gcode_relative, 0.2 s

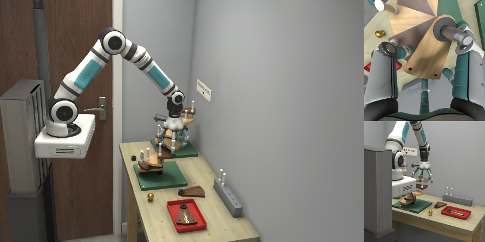R 556 172 212, 1 1 -100, 97 24 2, 82, tips 0 -47 146, 90 -29 145, 32 41 147, -27 39 147, -89 -29 145. Base. Camera 409 -1472 1017, 10 92 -38, 99 -8 7

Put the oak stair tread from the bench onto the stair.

G91 G1 X0.0 Y0.0 Z0.0 A0.0 B0.0 C0.0 S94.7
M100 (thumb) 0.0 -4.3 0.1
M100 (index) 11.2 -3.5 -7.1
M100 (middle) 0.7 1.3 0.0
M100 (ring) -3.4 2.8 0.0
M100 (little) -12.5 -4.1 -8.2
